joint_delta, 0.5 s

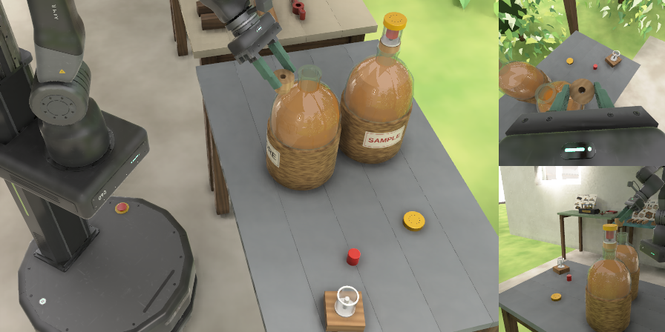R joints -34 13 99 133 -39 69, 481 216 372, 72 -7 -69, -9 -100 0, 46. Torso joints 440. Camera 861 -630 1171, -31 57 -76, 88 48 0

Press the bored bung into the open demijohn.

R432571413490442546490
